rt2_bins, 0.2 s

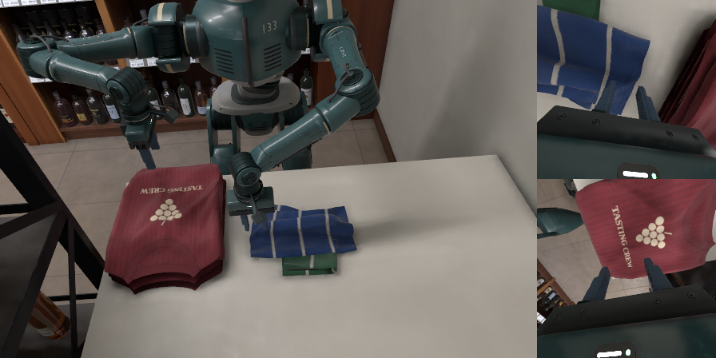R 351 -255 1000, -1 -1 -100, 100 1 -1, 60. L 471 -9 838, 1 4 -100, 0 -100 -4, 36. Base. Camera 1088 51 1678, -68 -2 -73, 4 100 -6

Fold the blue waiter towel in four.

0 128 128 128 128 128 128 115 127 128 116 128 129 125 172 128 128 128
